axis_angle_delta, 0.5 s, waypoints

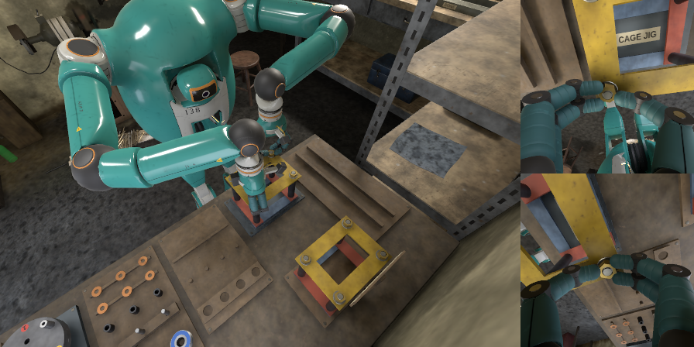R 501 -74 128, 1 0 -100, 94 -34 1, 11, tips 0 -16 130, 12 11 131, -12 13 131. L 400 67 130, 1 -1 -100, -21 -98 0, 11, tips 0 17 129, 12 -13 132, -12 -11 132. Base. Camera 794 -251 705, -49 34 -80, 62 79 -5

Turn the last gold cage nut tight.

right position: 0.1 -0.1 0.0; rotation: -0.02 0.28 -0.96 0.4; gripper: 2.7; thumb: 0.0 -0.7 0.0; index: 0.0 1.0 0.0; middle: 0.0 0.8 0.0
left position: 0.1 0.0 -0.1; gripper: 2.8; thumb: 0.0 0.7 0.0; index: 0.0 -0.9 0.0; middle: 0.0 -1.1 0.0
base: 0.0 0.0 0.0
